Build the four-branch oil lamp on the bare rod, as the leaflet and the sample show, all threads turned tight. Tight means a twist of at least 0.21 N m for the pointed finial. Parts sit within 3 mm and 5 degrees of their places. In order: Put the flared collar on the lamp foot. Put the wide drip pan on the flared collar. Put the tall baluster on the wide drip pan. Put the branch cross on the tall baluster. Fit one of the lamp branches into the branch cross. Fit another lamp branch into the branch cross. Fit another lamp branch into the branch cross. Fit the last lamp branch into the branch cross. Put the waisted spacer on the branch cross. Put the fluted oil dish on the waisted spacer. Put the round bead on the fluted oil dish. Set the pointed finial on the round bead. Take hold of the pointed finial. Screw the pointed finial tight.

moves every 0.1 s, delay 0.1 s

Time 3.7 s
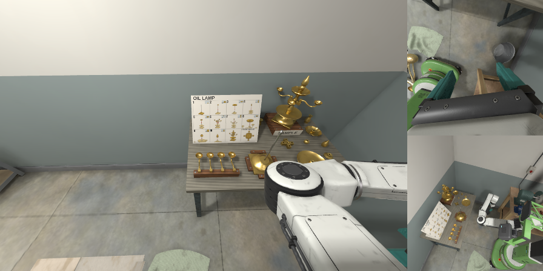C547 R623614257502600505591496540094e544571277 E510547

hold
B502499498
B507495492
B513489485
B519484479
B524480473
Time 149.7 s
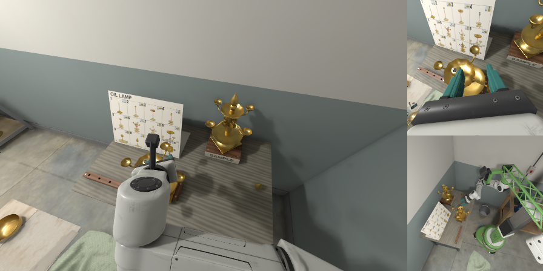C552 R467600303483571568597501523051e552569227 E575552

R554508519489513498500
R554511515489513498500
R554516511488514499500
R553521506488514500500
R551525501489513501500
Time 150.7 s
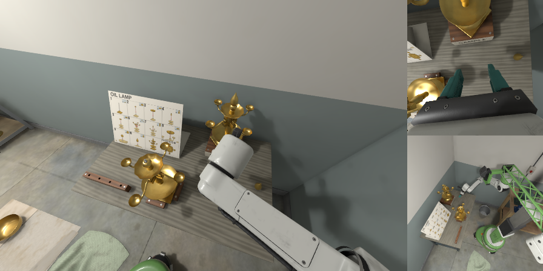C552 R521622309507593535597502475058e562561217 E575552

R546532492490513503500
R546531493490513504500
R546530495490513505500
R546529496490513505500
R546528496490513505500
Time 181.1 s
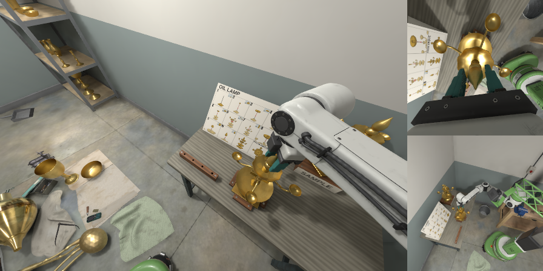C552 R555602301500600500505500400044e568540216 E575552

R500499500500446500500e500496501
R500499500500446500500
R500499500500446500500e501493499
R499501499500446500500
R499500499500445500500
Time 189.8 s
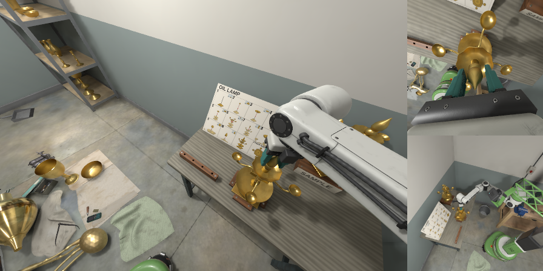C552 R555604301500600500600500494044e568538216 E575552

R500499500500494500460
R500499500500500500460
R500499500500501500466
hold
hold
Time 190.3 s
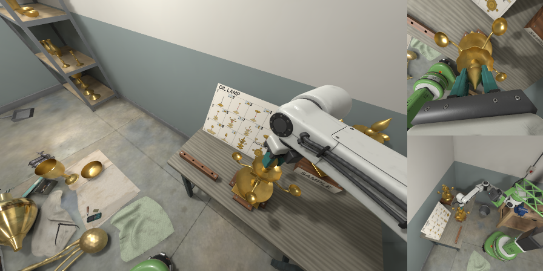C552 R554603301500600500599500513032e568537216 E575552

hold
R500499500500522500500e501498498
R500499500500543500500
R500499500500553500500
R500499500500554500500e500503498
R500499500500555499500
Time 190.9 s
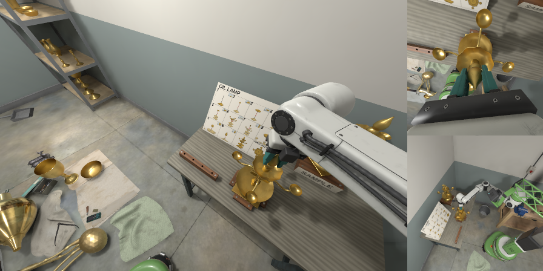C552 R554602301500600500594500465032e568537216 E575552

R500499500500555499500
R500499500500554499500e500503499
R500499500500554500500
R500499500500554500500
R500499500500554500500e499505501
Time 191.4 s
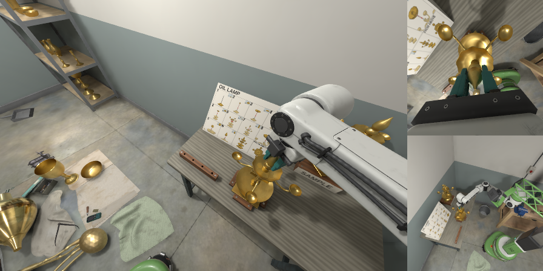C552 R554603301500600500524500403032e568539216 E575552

R500499500500554500500
R500499500499555500500e499502501
R500499500499555500500
R500499500499554500500
R500499500500554500500e499506500
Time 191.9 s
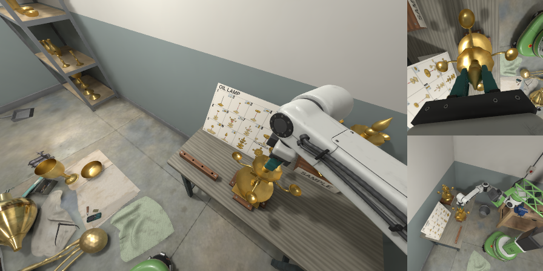C552 R554603301500600500433500426032e568542215 E575552

R500499500500555500500
R500499500500555500500e499505500
R500499500500554500500
R500499500500554500500
R500499500500554500500e498508501
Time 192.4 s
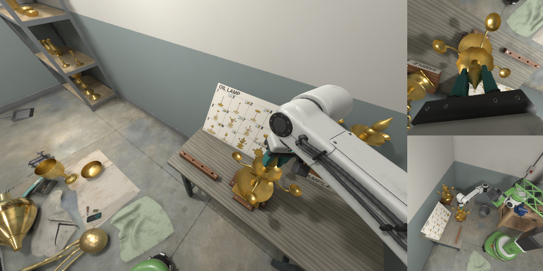C552 R554603301500600500400500505032e567546216 E575552

R500499500500555500500
R500499500500555500500e498507501
R500499500500555500500
R500499500500555500500e498507500
R500499500500556500500
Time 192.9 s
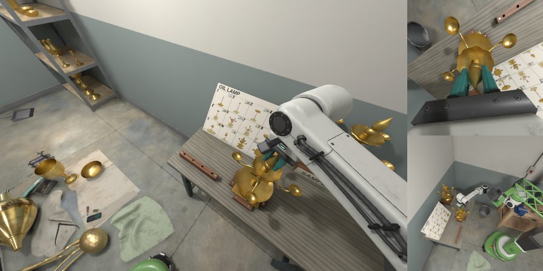C552 R554603301500600500455500589032e566551216 E575552

R500499500500556500500e497509501
R500499500500556500500
R500499500500553500500e497509501
R500499500500535500500
hold
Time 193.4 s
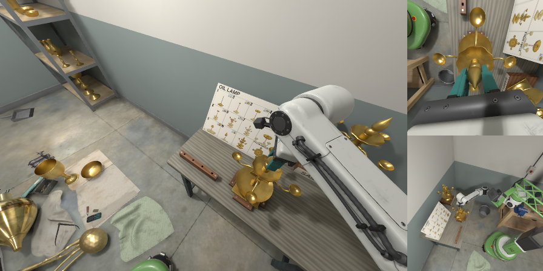C552 R555603301500600500547500588031e565556216 E575552

hold
hold
R499499500500501500518
hold
hold
hold
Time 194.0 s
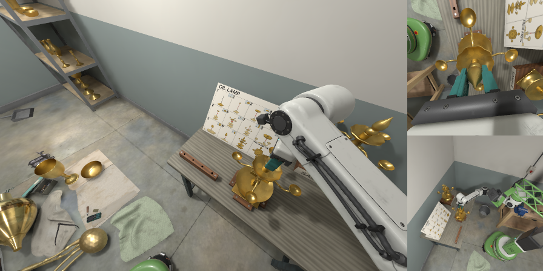C552 R555603301500600500557500582037e564556216 E575552

R500500500
hold
R500495500
R500485500
R501471500e504482502
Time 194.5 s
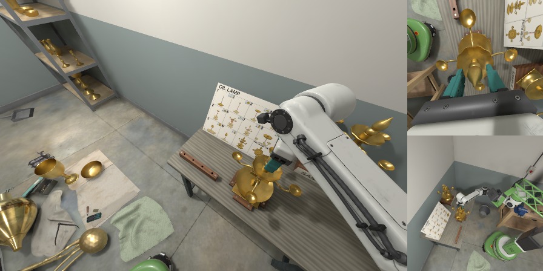C552 R555601301500600500558500582050e564556216 E575552

R502458499e510461499
R512458492500500500540e513457493
R529471483500500500540e514470481
R542485476500500500540
R546492474500500500540
